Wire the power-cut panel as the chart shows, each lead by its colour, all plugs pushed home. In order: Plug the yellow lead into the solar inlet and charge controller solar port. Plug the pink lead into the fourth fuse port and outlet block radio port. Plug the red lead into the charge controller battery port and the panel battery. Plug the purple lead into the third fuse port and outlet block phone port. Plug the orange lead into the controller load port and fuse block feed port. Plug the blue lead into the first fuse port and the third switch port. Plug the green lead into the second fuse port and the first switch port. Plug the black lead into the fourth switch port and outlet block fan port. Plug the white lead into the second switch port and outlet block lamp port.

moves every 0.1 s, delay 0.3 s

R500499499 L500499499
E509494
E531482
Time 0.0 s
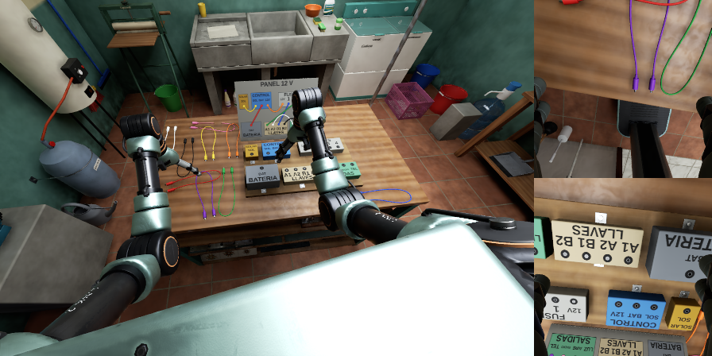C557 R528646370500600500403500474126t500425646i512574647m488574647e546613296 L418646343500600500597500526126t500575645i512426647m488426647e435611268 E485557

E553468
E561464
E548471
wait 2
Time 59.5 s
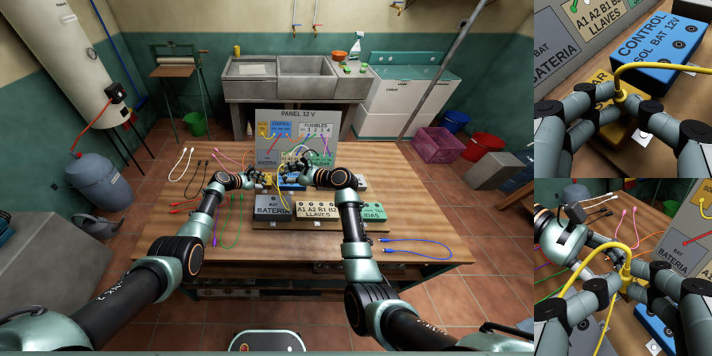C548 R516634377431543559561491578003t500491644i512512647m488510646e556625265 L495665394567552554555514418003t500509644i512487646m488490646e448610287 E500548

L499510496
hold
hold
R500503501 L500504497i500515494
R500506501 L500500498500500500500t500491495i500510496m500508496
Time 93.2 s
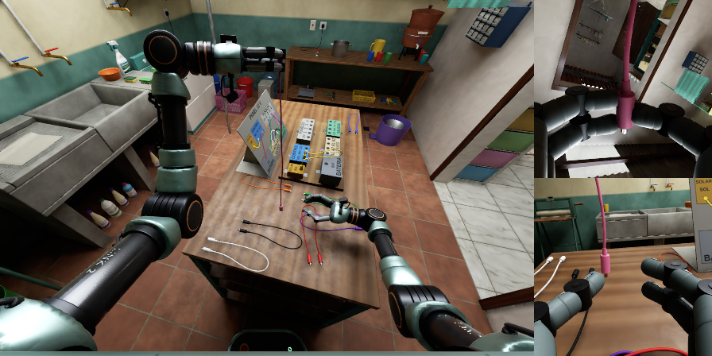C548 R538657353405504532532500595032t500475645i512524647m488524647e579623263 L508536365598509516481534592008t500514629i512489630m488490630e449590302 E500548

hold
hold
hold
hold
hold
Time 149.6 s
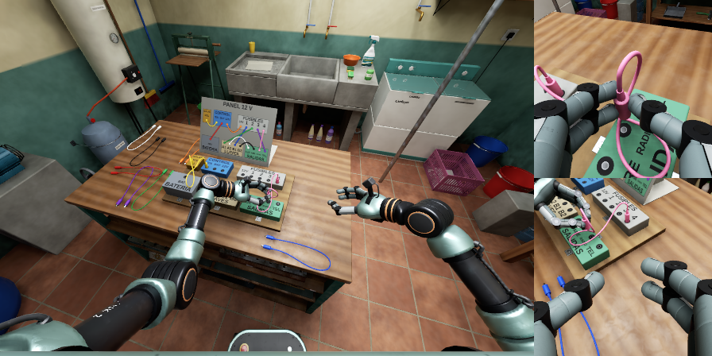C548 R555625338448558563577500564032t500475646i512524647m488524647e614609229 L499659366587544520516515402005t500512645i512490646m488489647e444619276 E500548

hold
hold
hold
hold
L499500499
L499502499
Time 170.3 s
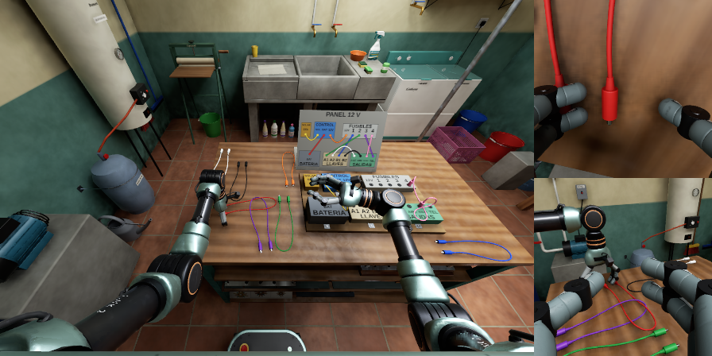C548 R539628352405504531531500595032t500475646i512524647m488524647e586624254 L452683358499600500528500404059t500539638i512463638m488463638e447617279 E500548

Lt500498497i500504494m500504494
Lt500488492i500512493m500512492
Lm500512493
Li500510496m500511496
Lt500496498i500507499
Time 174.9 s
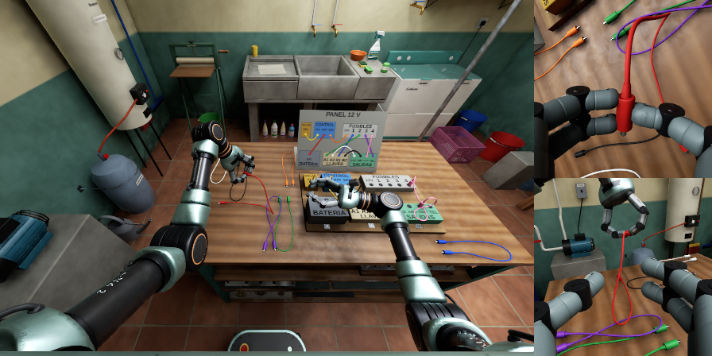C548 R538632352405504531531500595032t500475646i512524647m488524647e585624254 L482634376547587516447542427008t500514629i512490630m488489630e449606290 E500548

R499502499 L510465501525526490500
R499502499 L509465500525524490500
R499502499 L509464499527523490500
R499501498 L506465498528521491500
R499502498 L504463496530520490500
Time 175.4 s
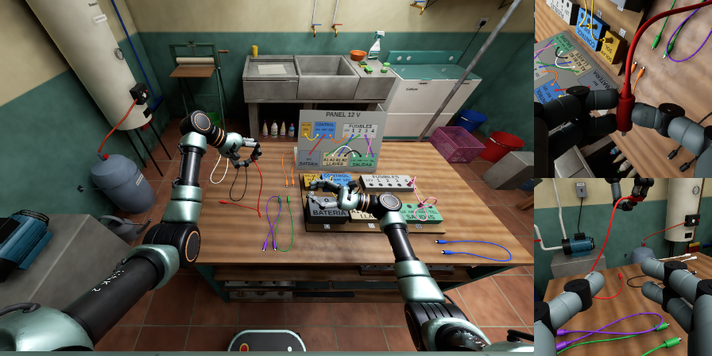C548 R538634352405504531531500595032t500475646i512524647m488524647e585624254 L489615378571567521435574484008t500514629i512490630m488489630e445605292 E500548

R499502498 L502462494531519490500i500511493m500511494
R499502499 L501463494531517490500
R499502499 L500461493532516490500
R499502498 L498462493532514491500
R499502498 L496462491533512490500
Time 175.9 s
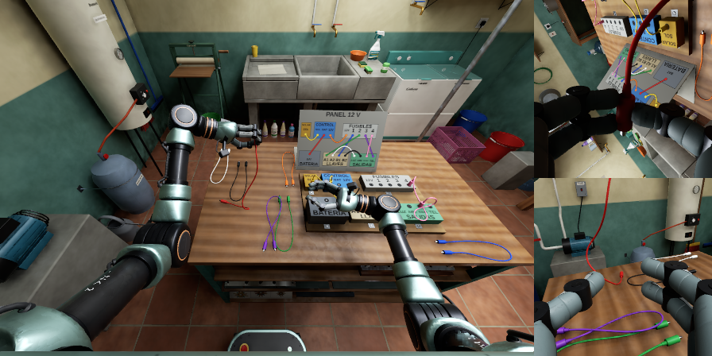C548 R538635352405504531531500595032t500475646i512524647m488524647e584624254 L492595377589541522454575547008t500514629i512490630m488489630e440605292 E500548

R499502498 L494462490533510490500
L494469491527507491500
R500500499 L496477493518505494500
R500500499 L498478496509503497500
L500475498
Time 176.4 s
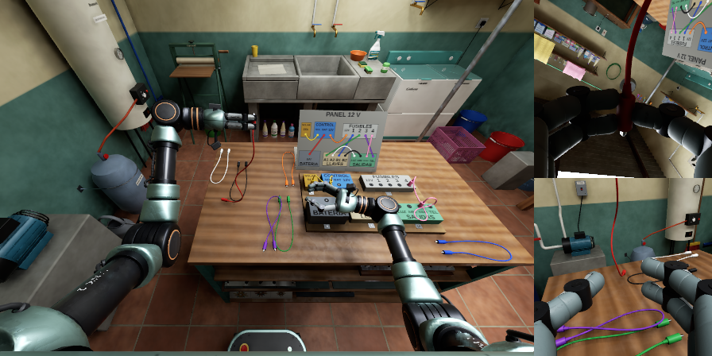C548 R538637351405504531531500595032t500475646i512524647m488524647e584624254 L491577373597515518477544587008t500514629i512490630m488489630e435605292 E500548

L500474498
L500475498
L500477498
L500478499
L499478499
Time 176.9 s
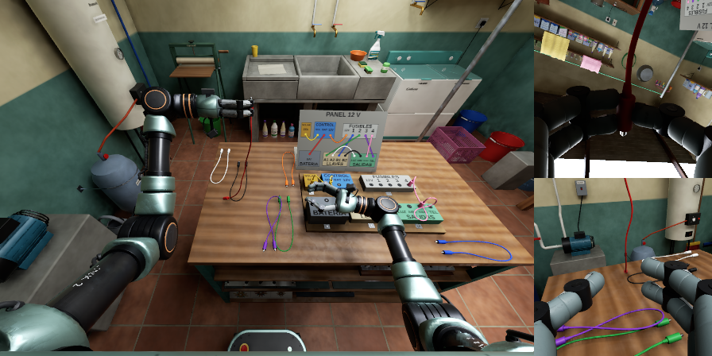C548 R538637351405504531531500595032t500475646i512524647m488524647e584624254 L490564372598509516481534592008t500514629i512490630m488489630e433602294 E500548

L499480499
L500479498
L501478498
L505477496
L509478493
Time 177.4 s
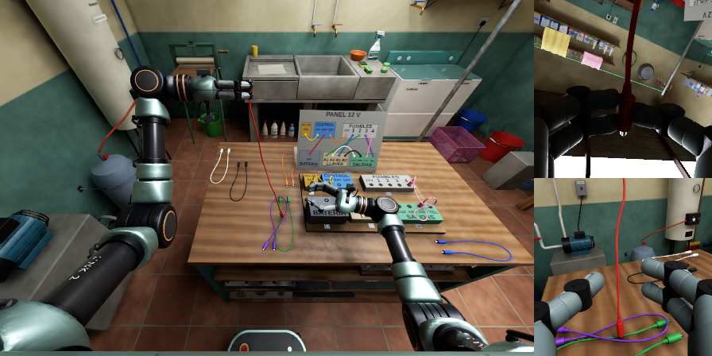C548 R538637351405504531531500595032t500475646i512524647m488524647e584624254 L490553372598509517481534592008t500514629i512490630m488489630e433596298 E500548

L512477492
L512477492
L512476492
L512478493
L512477493
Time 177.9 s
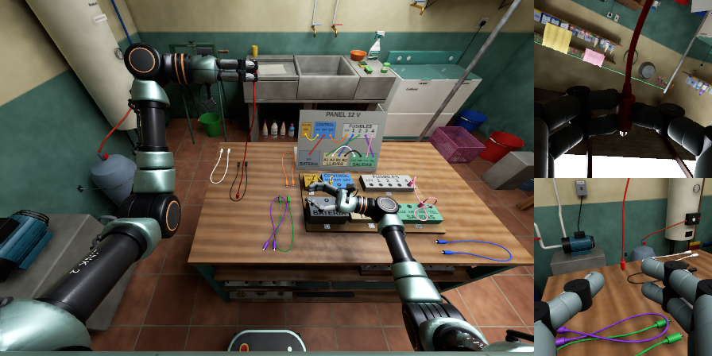C548 R538637351405504531531500595032t500475646i512524647m488524647e584624254 L494542370598510516481534592008t500514629i512490630m488489630e436591302 E500548

L511478492t500488494m500511493
L511477492
L511478492
L511478493
L512477492
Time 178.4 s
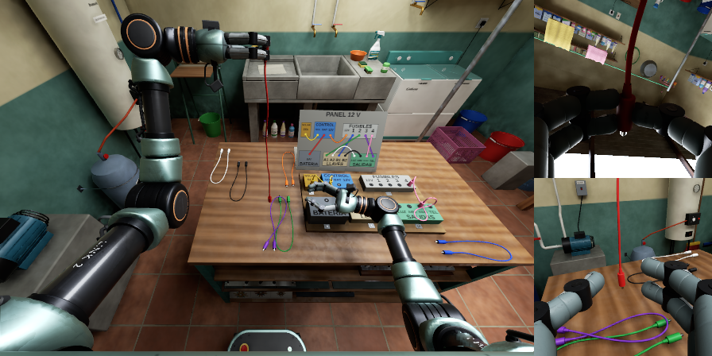C548 R538637351405504531531500595032t500475646i512524647m488524647e584624254 L502529366598509516481534592008t500514629i512490630m488489630e443584305 E500548

L512477492
L510479493
L506486495
hold
hold
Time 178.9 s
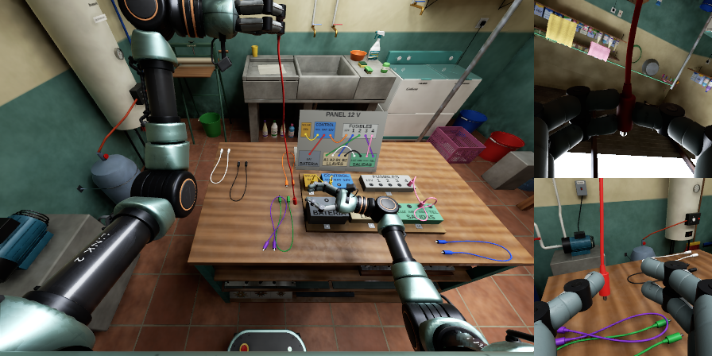C548 R538637351405504531531500595032t500475646i512524647m488524647e584624254 L508517363598510516481534592008t500514629i512490630m488490630e448577308 E500548

hold
hold
hold
hold
L499499498
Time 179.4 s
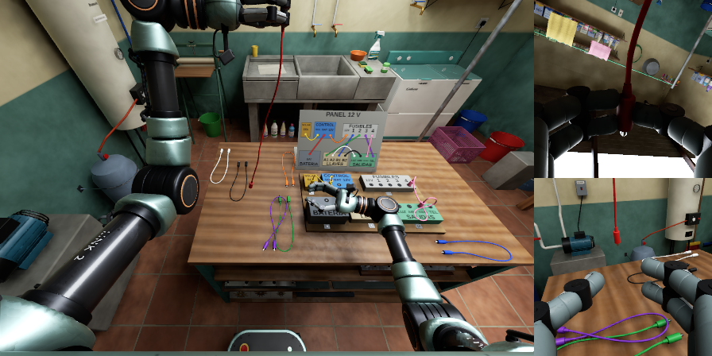C548 R538637351405504531531500595032t500475646i512524647m488524647e584624254 L509516363598509516481534592008t500514629i512490630m488490630e449576308 E500548

hold
hold
hold
L499499498
hold
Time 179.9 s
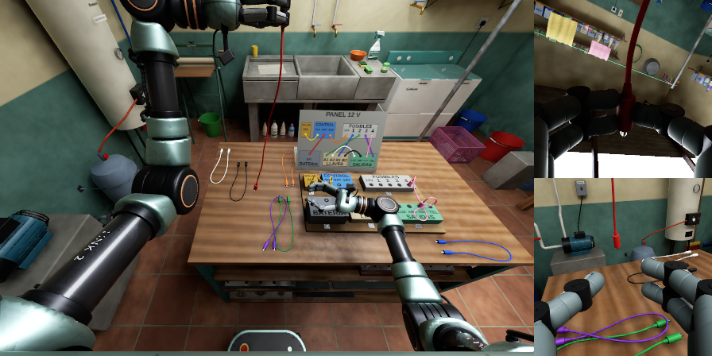C548 R538637351405504531531500595032t500475646i512524647m488524647e584624254 L509516363598509516481534592008t500514629i512490630m488490630e449576308 E500548

hold
hold
hold
hold
hold
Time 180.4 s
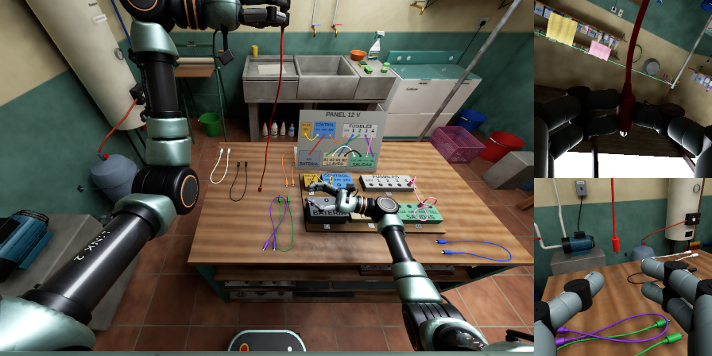C548 R538637351405504531531500595032t500475646i512524647m488524647e584624254 L508516363598509516481534592008t500514629i512490630m488490630e449576308 E500548

hold
hold
hold
hold
hold
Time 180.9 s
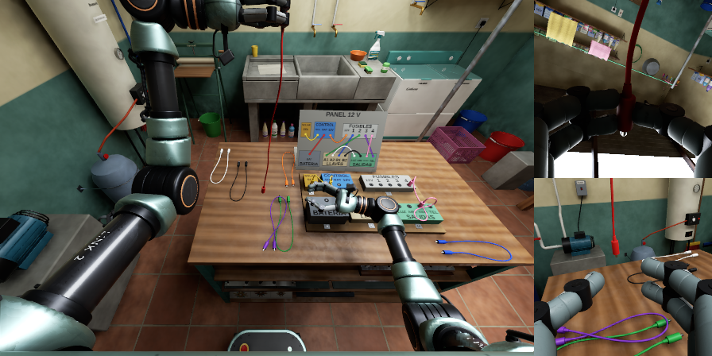C548 R538637351405504531531500595032t500475646i512524647m488524647e584624254 L508516363598509516481534592008t500514629i512490630m488490630e449576308 E500548

hold
hold
hold
hold
hold
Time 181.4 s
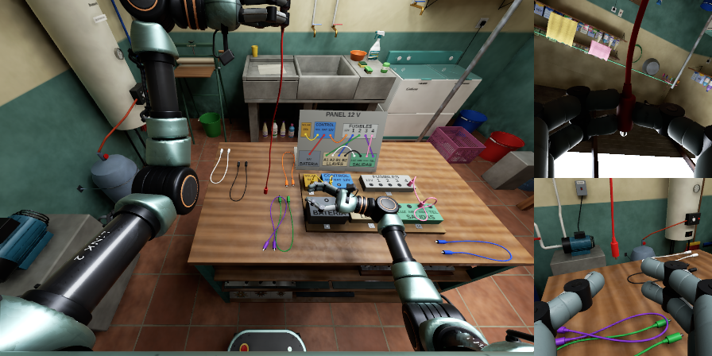C548 R538637351405504531531500595032t500475646i512524647m488524647e584624254 L508516363598509516481534592008t500514629i512490630m488490630e449576308 E500548

hold
hold
hold
hold
hold
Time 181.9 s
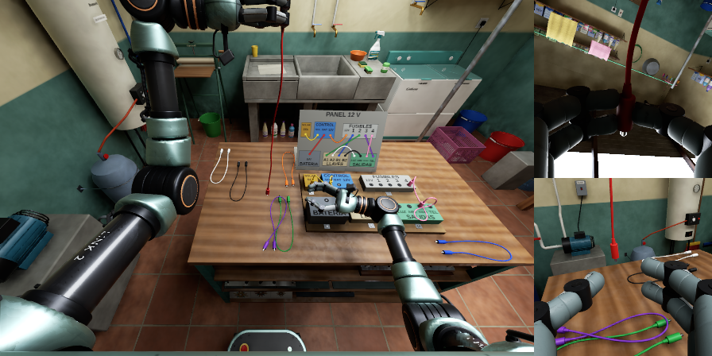C548 R538637351405504531531500595032t500475646i512524647m488524647e584624254 L508516363598509516481534592008t500514629i512490630m488490630e449576308 E500548

hold
hold
R488500499500500497500
R475501500499499494500
R463501502497499492500
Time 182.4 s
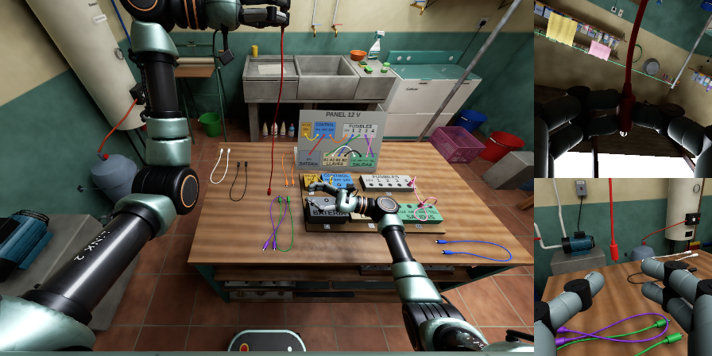C548 R538637351405504531531500595032t500475646i512524647m488524647e584624254 L508516363598509516481534592008t500514629i512490630m488490630e449576308 E500548

R457500505497500490500
R454500508498501490500
R455500510499501491500
R465500508499501494500
R476500506500501497500
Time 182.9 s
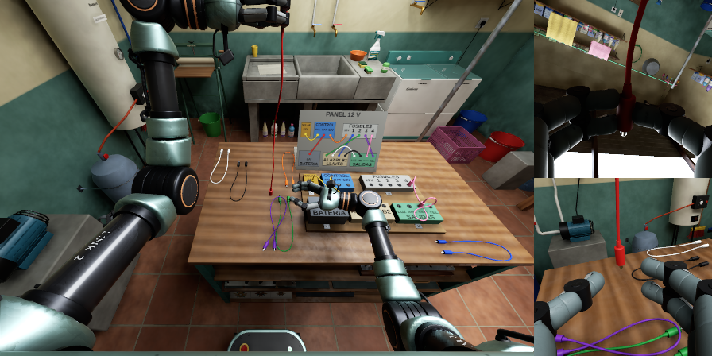C548 R522638353406517530531499595032t500475646i512524647m488524647e574627255 L509516363598509516481534592008t500514629i512490630m488490630e449576308 E500548

R489500502
R496500500
hold
hold
hold
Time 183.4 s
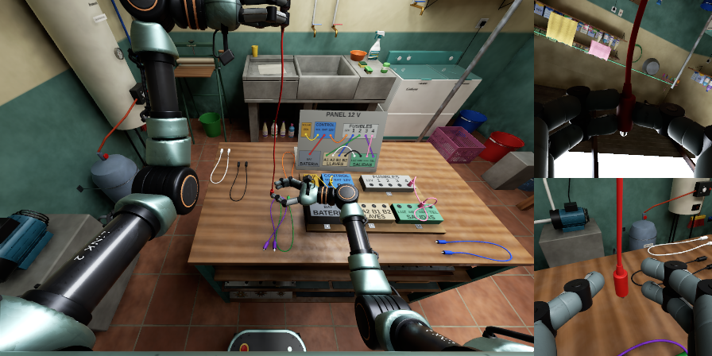C548 R508639357408524531532498595032t500475646i512524647m488524647e561627259 L509516363598509516481534592008t500514629i512490630m488490630e449576308 E500548

hold
hold
hold
hold
hold
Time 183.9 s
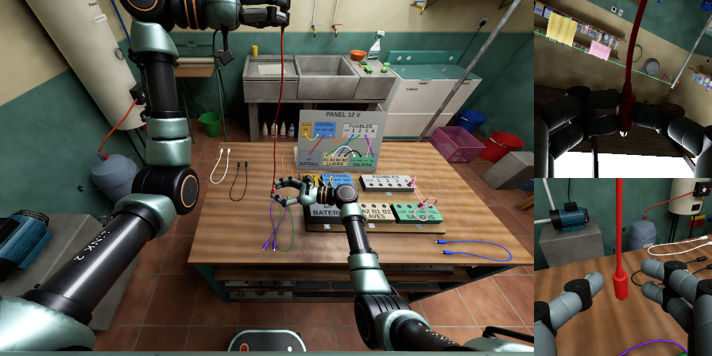C548 R508639357408524532532498595032t500475646i512524647m488524647e561627259 L509516363598509516481534592008t500514629i512490630m488490630e449576308 E500548

hold
hold
hold
hold
hold
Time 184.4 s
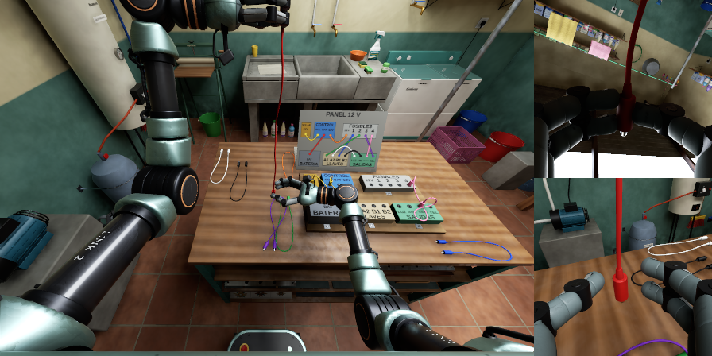C548 R508639357408524532532498595032t500475646i512524647m488524647e561627259 L509516363598509516481534592008t500514629i512490630m488490630e449576308 E500548

hold
hold
hold
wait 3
R499501498499500494500t500502500i500498500m500498500
R497503498498499490500t500504499i500497499m500497499
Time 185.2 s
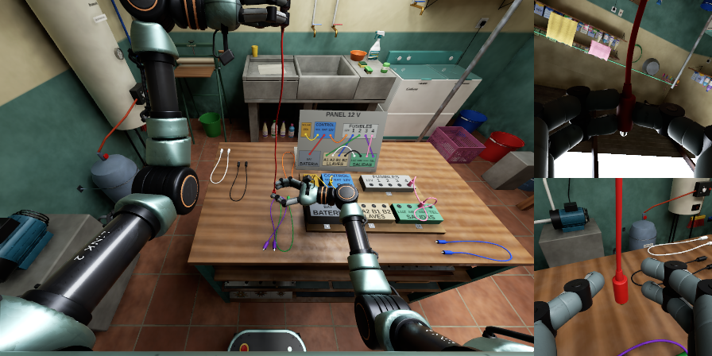C548 R508639357408524532532498595032t500475646i512524647m488524647e561627259 L509516363598509516481534592008t500514629i512490630m488490630e449576308 E500548

R497501499498499492500t500504500i500497500m500497500
R499500499499500497500t500505500i500495500m500495500
Rt500504500
Rt500505500i500495500m500495500
Rt500505500i500495500m500495500
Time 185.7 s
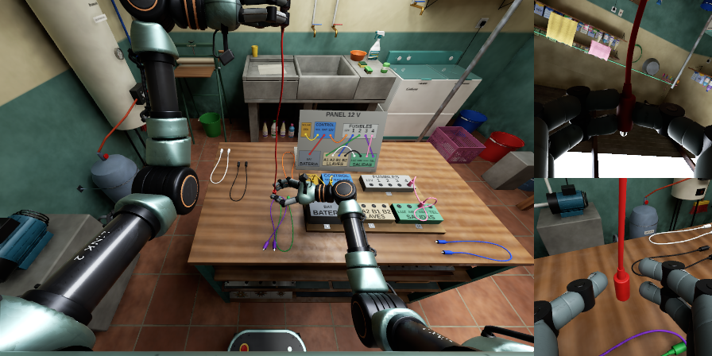C548 R507641357411534530531497595026t500478645i512521646m488522646e559627260 L509516363598509516481534592008t500514629i512490630m488490630e449576308 E500548

Rt500505500i500495500m500495500
Rt500505500i500495500m500495500
Rt500505500i500495500m500495500
Rt500505500i500495500m500495500
Rt500499500i500495500m500500499
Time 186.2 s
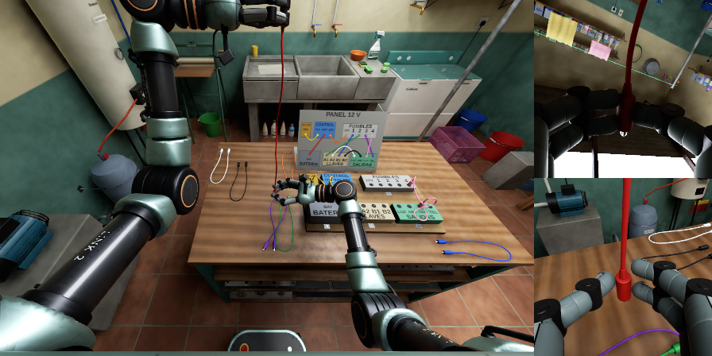C548 R507641357411534530531497595012t500485645i512514647m488515647e559627259 L508516363598509516481534592008t500514629i512490630m488490630e449576308 E500548

Rt500503499i500498499m500497499
Rt500507497i500496498m500494498
Rt500512495i500495497m500491497
Rt500512495i500493497m500491497
Rt500512495m500490496
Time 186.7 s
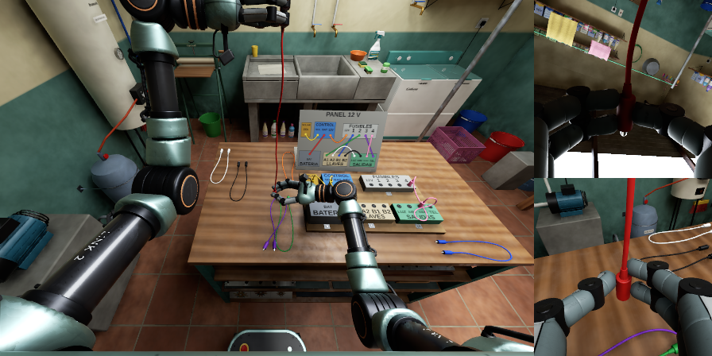C548 R507641357411534530531497595009t500486646i512510647m488513647e559627259 L509516363598509516481534592008t500514629i512490630m488490630e449576308 E500548

Ri500492497 Lt500488493i500511494m500510495
hold
hold
R504487502 L490511502496498498500
R508475505499500500500 L480525507491497497500
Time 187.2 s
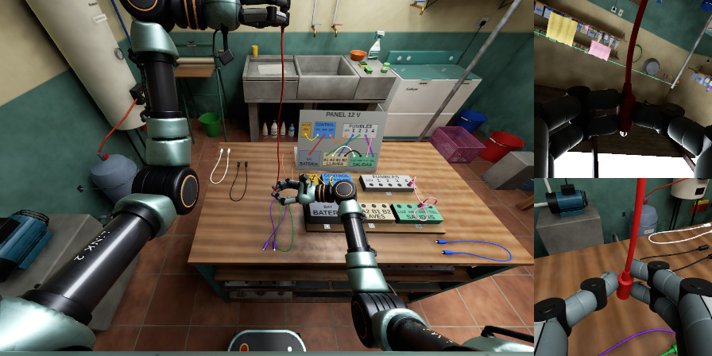C548 R508641357411534530531497595006t500489645i512510646m488513647e559627259 L509516363598509516481534592008t500514629i512490630m488489630e449576308 E500548

R510463508498500500500 L471539511486496496500
R510456508498500501500 L467547512482495496500
R510452508498500500500 L467553509479495496500
R509450506498500500500 L469555506477495495500
R507450505498500500500 L472557503475495495500
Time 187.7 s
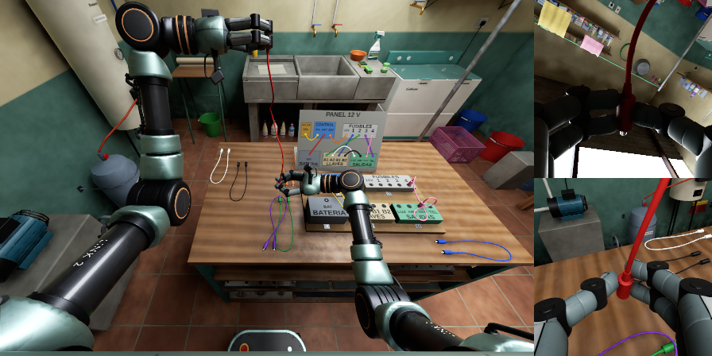C548 R511629360411534530531499595005t500489645i512510646m488513647e561626263 L500529367598508520479549585008t500514629i512490630m488489630e443584305 E500548

R505450503498500500500 L475557501474495495500
R502449503498500500500 L477560500471495494500
R500450502498500499500 L480559499470495494500
R497449501498500499500 L482562497467495493500
R495450500498500499500 L486560495466495492500
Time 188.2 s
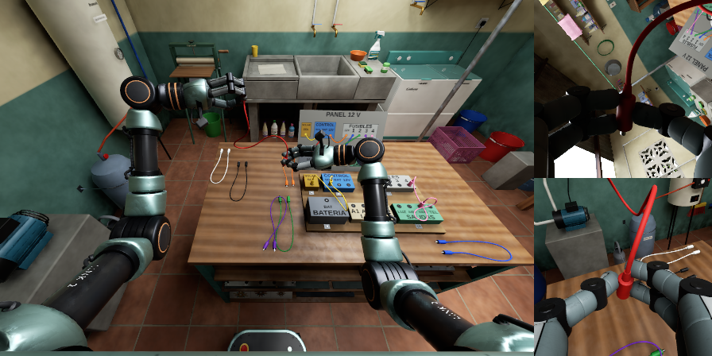C548 R515603363411535529532503595005t500489645i512510646m488513647e566619274 L484559370596510526478582552008t500514629i512490630m488489630e430602294 E500548

R493449499 L490561494465494492500
R491449498499501500500 L494559494464494492500
R490451497499501499500 L497556493465495492500
R488450496499501499500 L500556492464495491500
R485451495 L504554491464495491500
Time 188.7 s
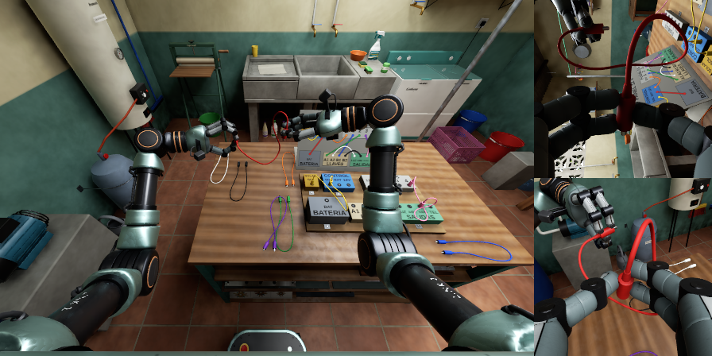C548 R513577364412538528532506595005t500489645i512510646m488513647e565609287 L477592369595513528489599492008t500514629i512490630m488489630e423614280 E500548

R483452493500501499500 L508553490464495491500
R482453491 L513551488465495492500
R481456490500500499500 L515547488466496492500
R485466491 L514536489473497493500
R489475493 L511527491480498496500
